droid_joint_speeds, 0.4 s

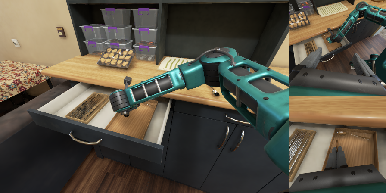R joints 90 30 -113 97 -143 77 108, 589 -184 863, 69 -31 -66, -41 -91 0, 5. L joints 86 49 -39 115 -69 82 -10, 383 95 1194, 22 -75 -63, -97 -17 -14, 94. Torso joints 151. Camera 119 -40 1243, 74 -37 -57, -45 -89 0

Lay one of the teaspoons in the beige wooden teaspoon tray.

[-0.17, -0.04, -0.04, -0.17, -0.14, -0.13, 0.05, 1.00, 0.00, 0.00, 0.00, 0.00, 0.00, 0.00, 0.00, 0.00, 0.000]
